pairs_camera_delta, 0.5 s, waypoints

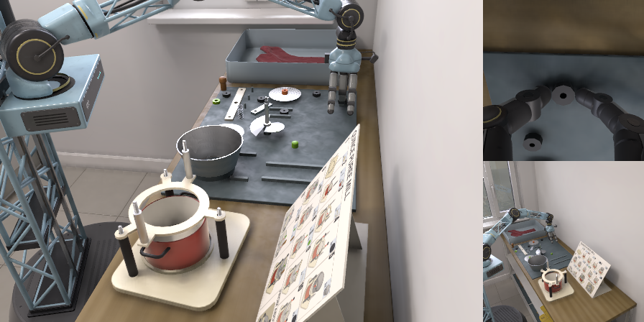R 342 -218 1491, 6 83 56, -24 56 -80, 30, tips 0 -28 176, 30 122 160, 0 25 178, -30 125 157. Base. Camera 711, -7 -83 -56

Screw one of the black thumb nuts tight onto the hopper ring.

position x=+0 y=+0 z=+0 grip=-20 thumb thumb_x=+0 thumb_y=+12 thumb_z=-4 index index_x=+0 index_y=-4 index_z=+3 middle middle_x=+0 middle_y=-17 middle_z=-6 ring ring_x=+0 ring_y=-6 ring_z=+5 | base forward=+0 left=+0 turn_left=+0.0
